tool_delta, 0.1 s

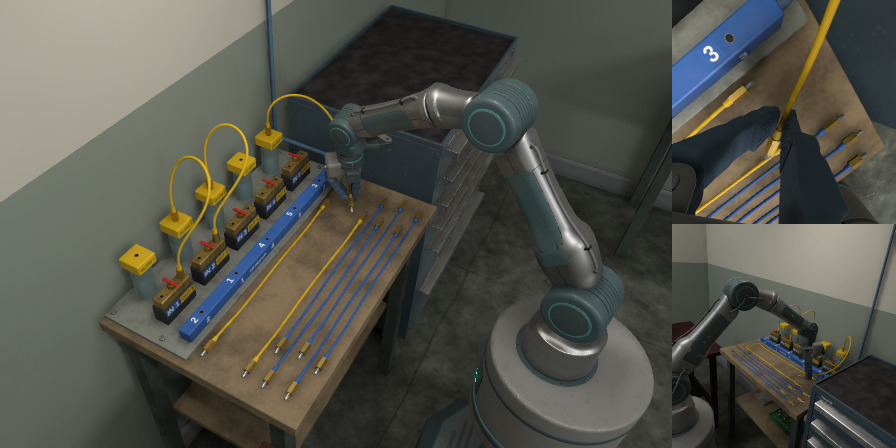R 70 1003 1135, 7 98 18, 99 -10 12, 7. Base. Camera 1051, 2 70 71, 100 -3 0

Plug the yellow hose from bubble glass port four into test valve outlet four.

R504486463496515499493 B500500500
